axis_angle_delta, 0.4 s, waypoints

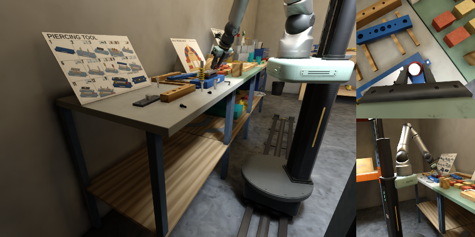R 420 -90 908, 33 -37 -87, -75 -66 0, 35. Base. Camera 429 1035 1020, 18 -91 -38, -98 -19 -3

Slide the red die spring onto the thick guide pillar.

position: 0.0 0.0 -0.2; rotation: -0.55 -0.82 0.16 0.2; gripper: 5.7
